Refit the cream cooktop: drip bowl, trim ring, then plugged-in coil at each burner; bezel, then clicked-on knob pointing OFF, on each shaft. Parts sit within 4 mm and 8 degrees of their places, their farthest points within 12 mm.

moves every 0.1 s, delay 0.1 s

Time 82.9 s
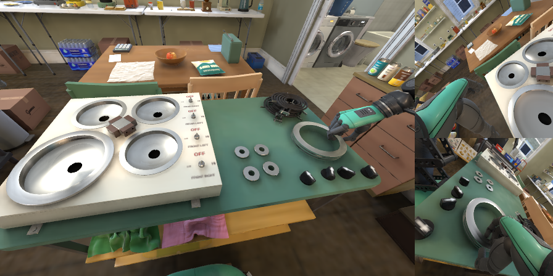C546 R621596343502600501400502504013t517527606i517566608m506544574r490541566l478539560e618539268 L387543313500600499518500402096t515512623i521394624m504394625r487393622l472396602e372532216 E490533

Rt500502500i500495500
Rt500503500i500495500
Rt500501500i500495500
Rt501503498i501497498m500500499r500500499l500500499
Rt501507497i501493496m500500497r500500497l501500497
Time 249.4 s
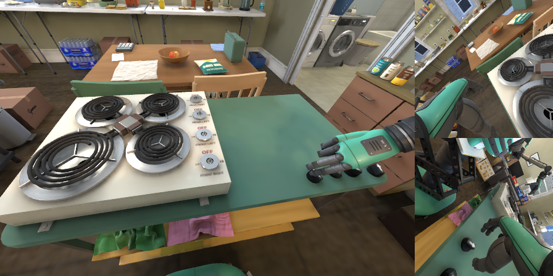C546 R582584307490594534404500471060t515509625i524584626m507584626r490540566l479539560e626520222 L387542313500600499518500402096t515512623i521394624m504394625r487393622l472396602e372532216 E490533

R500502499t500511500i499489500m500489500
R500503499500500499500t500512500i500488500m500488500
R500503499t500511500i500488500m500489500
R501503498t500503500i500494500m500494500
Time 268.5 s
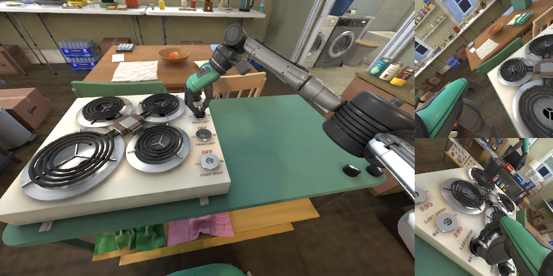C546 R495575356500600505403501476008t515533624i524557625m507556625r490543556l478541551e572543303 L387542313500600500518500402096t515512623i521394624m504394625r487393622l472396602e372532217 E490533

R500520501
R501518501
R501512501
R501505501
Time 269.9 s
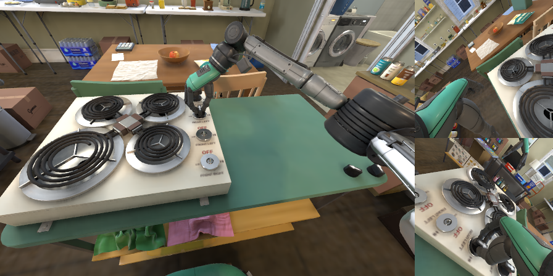C546 R495574355501600504403502476011t515533624i524559625m507557626r490543556l478541551e572541302 L387542313500600500518500402096t515512623i521394624m504394625r487393622l472396602e372532216 E490533

Rt500498500i500503500m500502500
Rt500495500i500506500m500507500r500499501l500499501
Rt500494500i500507501m500510500r500499502
Rr500498506l500499504
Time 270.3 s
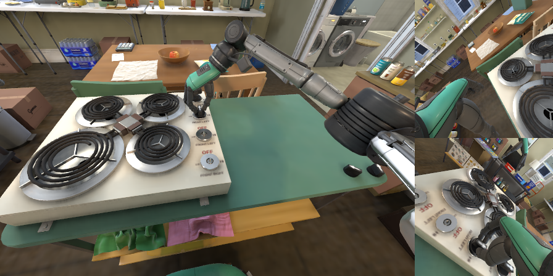C546 R495574355501600504403502476017t515530624i524562625m507561626r490543556l478541551e572541302 L387542313500600500518500402096t515512623i521394624m504394625r487393622l472396602e372532216 E490533

Rt500498500i500503500m499504500r500499504l501499504
Rr500497504l501499506
Rr500499505
R500499500l500499504
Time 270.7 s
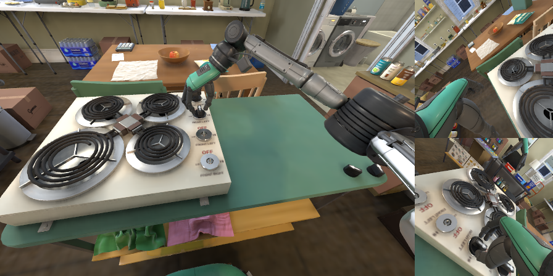C546 R495574355501600504403502476028t515525624i524568625m506569626r490541561l478540555e572541302 L387542313500600499518500402096t515512623i521394624m504394625r487393622l472396602e372532216 E490533

R501492500l500500502
R502485498500499500500r500500502
R510482491500496500500r500500501
R520484482500493500500
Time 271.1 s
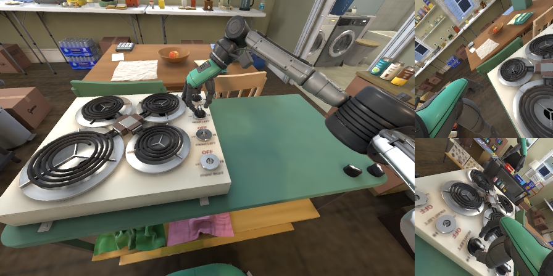C546 R496571355501600504403502475028t515525624i524568625m506568626r490540565l478539559e572540302 L387542313500600499518499402096t515512623i521394624m504394625r487393622l472396602e372532216 E490533

R531492473500490500500
R539500467499488500500
R543506463499486499500e540505481
R543509462499485499500e539504478
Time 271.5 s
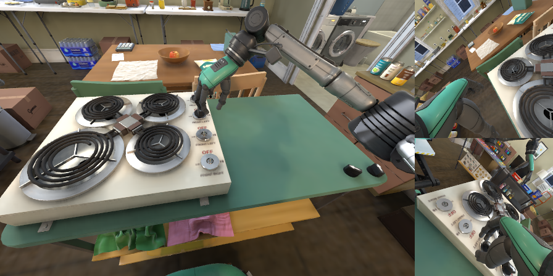C546 R508567344500600504407502462028t515525624i524568625m506568626r490540566l478539559e584541298 L387542313500600499518500402096t515512623i521394624m504394625r487393622l472396602e372532216 E490533

R542512463498486499500e536505475
R542513463498486500500e534504473
R542515463499486500500e533502471
R541516463499486499500e531500470
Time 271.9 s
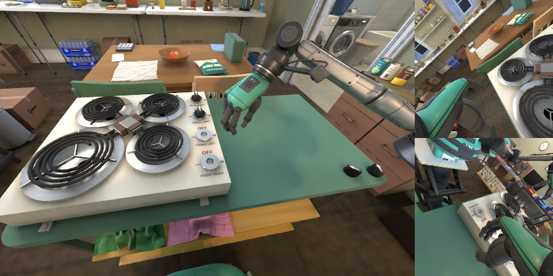C546 R526572329500600504418502444028t515525624i524568625m506568626r490540566l478539559e601543287 L387542313500600500518500402096t515512623i521394624m504394625r487393622l472396602e372532216 E490533

R541516464499486499500
R541517464498486499500
R538516467498487499500
R533514471499489499500
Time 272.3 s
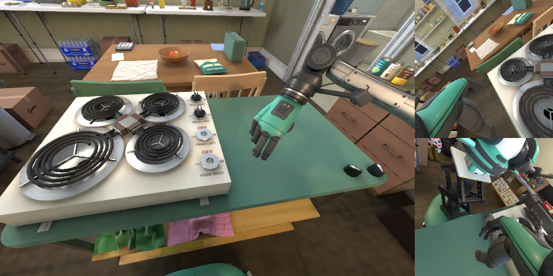C546 R544578313500600503431503428028t515525624i524568625m506568626r490540566l478539559e614542273 L387542313500600499518499402096t515512623i521394624m504394625r487393622l472396602e372532216 E490533

R524511478499491500500
R516507485499494500500
R508504493
hold
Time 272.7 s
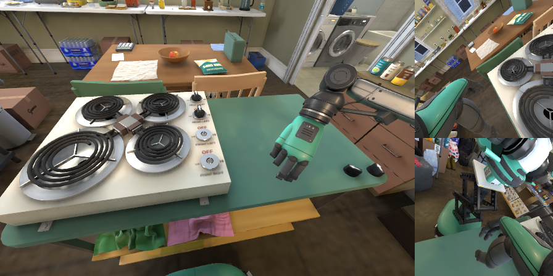C546 R555583303500600503441502419028t515525624i524568625m506568626r490540566l478539559e621539263 L387542313500600500518500402096t515512623i521394624m504394625r487393622l472396602e372532216 E490533

R500500500
hold
B500499500
B500494500
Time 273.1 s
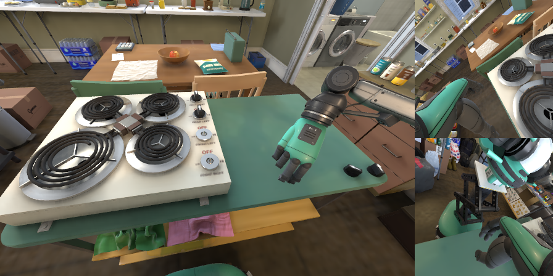C546 R556584302501600502441502419028t515525624i524568625m506568626r490540566l478539559e621538262 L387542313500600499518500402096t515512623i521394624m504394625r487393622l472396602e372532216 E490533

B500483500
B500471501
B500460501
B500451500
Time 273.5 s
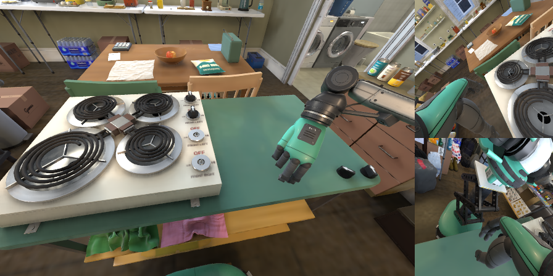C546 R556583303501600502441502419028t515525624i524568625m506568626r490540566l478539559e620539262 L387542313500600500518500402096t515512623i521394624m504394625r487393622l472396602e371532216 E490533

B500445500
B500442501
B500441501
B501443501
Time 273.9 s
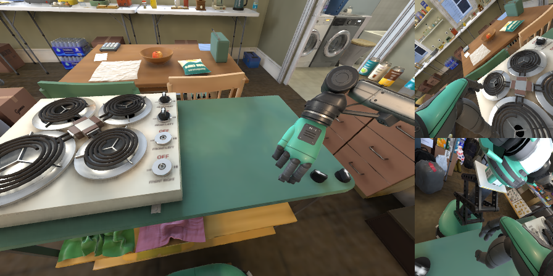C546 R556584303501600502441502419028t515525624i524568625m506568626r490540566l478539559e618539262 L387542313500600499518499402096t515512623i521394624m504394625r487393622l472396602e369532216 E490533

B501448501
B500454501
B500463500
B500474500
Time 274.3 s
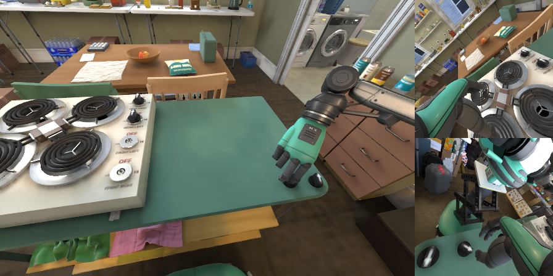C547 R556584302500600502441502419028t515525624i524568625m506568626r490540566l478539559e618538262 L387542313500600499518499402096t515512623i521394624m504394625r487393622l472396602e369532216 E490533

R498499499 B500487500
hold
hold
hold
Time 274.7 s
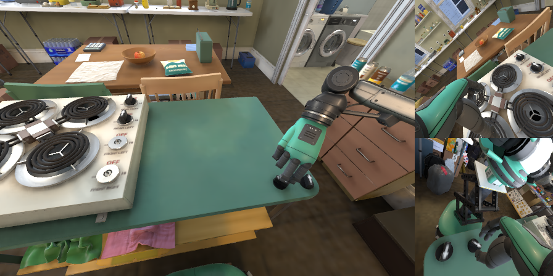C546 R556584302500600502441502419028t515525624i524568625m506568626r490540566l478539559e621538262 L387542313500600499518500402096t515512623i521394624m504394625r487393622l472396602e372532216 E490533

hold
hold
hold
hold
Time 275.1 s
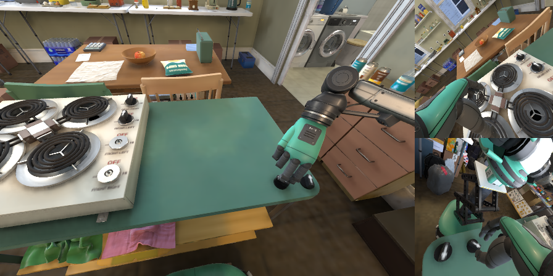C546 R556584302500600502441502419028t515525624i524568625m506568626r490540566l478539559e620538262 L387542313500600499518500402096t515512623i521394624m504394625r487393622l472396602e372532216 E490533

hold
R499507498
R498514496
R499516496
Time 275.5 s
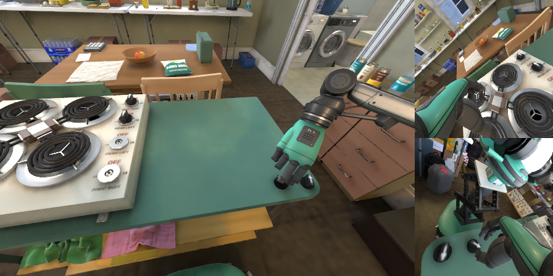C546 R555586302501600502441502419028t515525624i524568625m506568626r490540566l478539559e621539262 L387542313500600499518500402096t515512623i521394624m504394625r487393622l472396602e372532216 E490533

R500515498500500501500
R500513499
R500509500
R500505500
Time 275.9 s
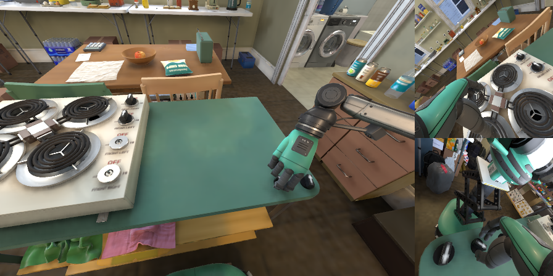C546 R555592301500600502441501419028t515525624i524568625m506568626r490540566l478539559e621540261 L387542313500600499518500402096t515512623i521394624m504394625r487393622l472396602e372532216 E490533

hold
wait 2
Rt500505500i500495500m500494499
hold
Rt500505500m500494500
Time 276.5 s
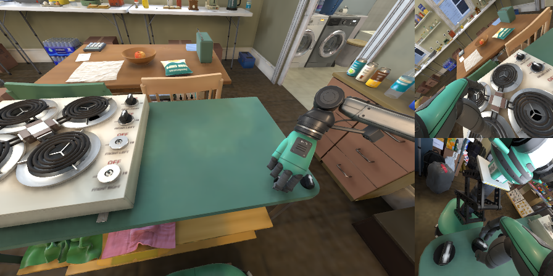C546 R555593301500600502442501419026t515526624i524567625m506567626r490540566l478539559e621540261 L387542313500600499518500402096t515512623i521394624m504394625r487393622l472396602e372532216 E490533

Rt500505500i499495500m500495500
Rt500504500i500495500m500496500
Rt500504500i500495500m500495500
Rt500505500i500495500m500495500
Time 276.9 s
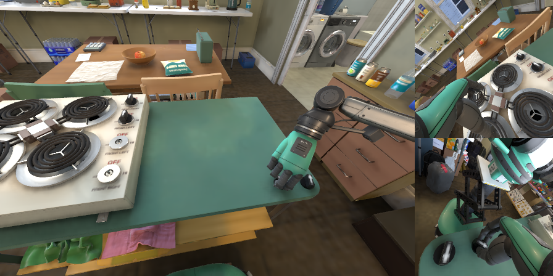C546 R555593301500600502442501419013t515533625i524560625m506560625r490540566l478539559e621540261 L387542313500600499518500402096t515512623i521394624m504394625r487393622l472396602e372532216 E490533

Rt500501500i500499500m500499500
Rt500507498i499498499m500498499r500500499
Rt501513495i499496498m500496497r500500497l501500497
Rt501516494i498493497m500494496
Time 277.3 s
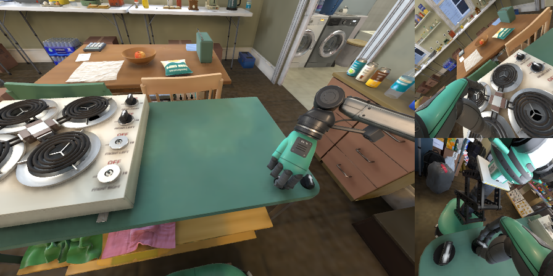C546 R555593301500600502441501419011t515533625i524559626m506559626r490540566l478539559e621540261 L387542313500600499518500402096t515512623i521394624m504394625r487393622l472396602e372532216 E490533

Rt501514495r500500497
R500496500i499492498m499492497r500500497l501501498
R500488500l501501498
R494480501500501500500r500500497l500500498
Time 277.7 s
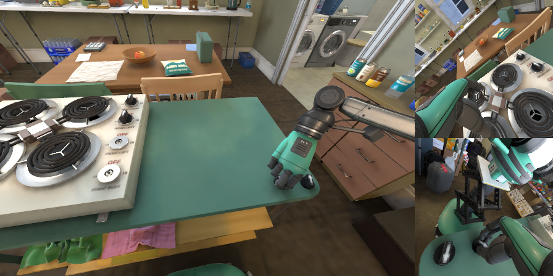C546 R555592301500600502441501419008t515535624i523559625m506558625r490540562l479540556e621540261 L387542313500600499518500402096t515512623i521394624m504394625r487393622l472396602e372532216 E490533

R483474503500503500500t501514496m500493497r500500497l500500498
R469474505500506500500
R457477507500508500500r500501498l500501498
R450482508499509500500
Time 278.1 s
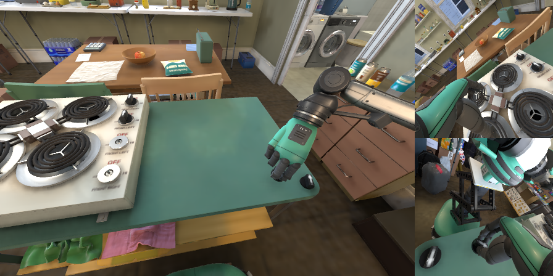C546 R548582303500600502438502422008t515535624i524558626m506558625r490540559l479540554e619541266 L387542313500600500518500402096t515512623i521394624m504394625r487393622l472396602e372532216 E490533

R448485508500510500500e475507534
R447487508500511500500i498493497r500501498l500501498e473504532
R446489509500511501500e470504531
R446491509501511501500
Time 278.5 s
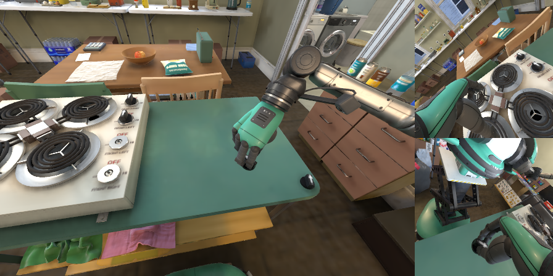C546 R525575306501600501427501432008t515535624i524558626m506558625r490541557l478541552e608544281 L387542313500600499518499402096t515512623i521394624m504394625r487393622l472396602e372532216 E490533

R446492508501511501500r499502499
R445492509500511501500
R445493510500511501500
R445494509501511500500e461495522
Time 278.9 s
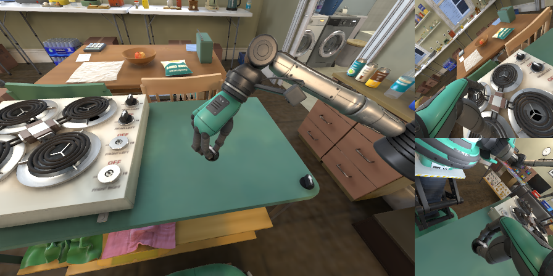C546 R501572310500600501417501445008t515535624i523558625m506558625r490542556l478542551e592546293 L387542313500600499518499402096t515512623i521394624m504394625r487393622l472396602e372532216 E490533

R445494509501511500500e460492519
R445495509501511501500e459493516
R445495509501511501500e458493513
R446496510501511501500e456493510
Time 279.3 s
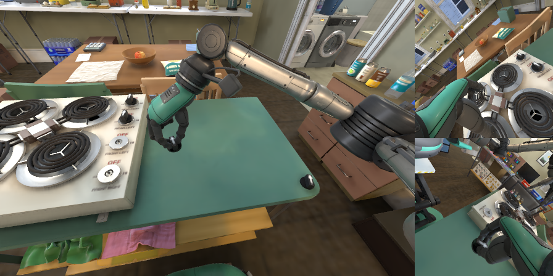C546 R477569314501600501409501459008t515535624i523558625m506558625r490543556l478542551e574543302 L387542313500600499518500402096t515512623i521394624m504394625r487393622l472396602e372532216 E490533

R446496510501511501500e455491507
R448497509501510501500e455490504
R452498508501509501500e459492500
R462498507501508501500e467493498
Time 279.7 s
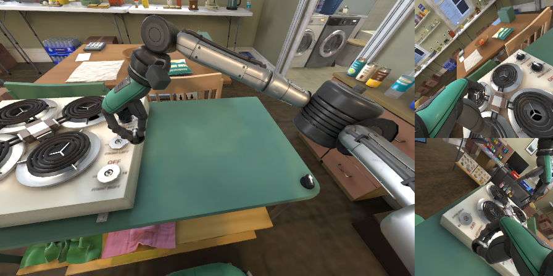C547 R454567317501600501404501474008t515535624i523558625m506558625r490543556l478542551e554539305 L387542313500600499518499402096t515512623i521394624m504394625r487393622l472396602e372532216 E490533

R473499506501506501500e477495498
R485500504
R494500502
R500500501500501500500
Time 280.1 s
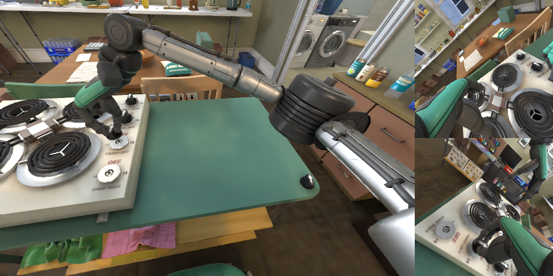C546 R441566320500600501402501482008t515535624i523558625m506558625r490543556l478542551e542537304 L387542313500600499518499402096t515512623i521394624m504394625r487393622l472396602e372532216 E490533

hold
hold
R500506502500501502500
R501511504500502503500
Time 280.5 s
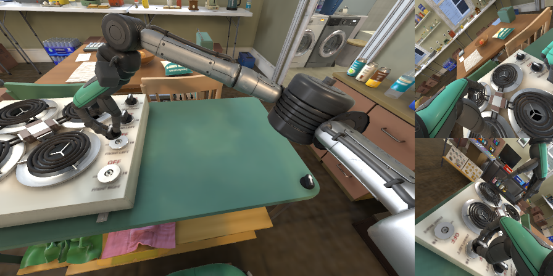C546 R441566320500600501402501483008t515535624i523558625m506558625r490543556l478542551e542537304 L387542313500600500518500402096t515512623i521394624m504394625r487393622l472396602e372532216 E490533

R501512503
R501510501
R500510499
R500509499
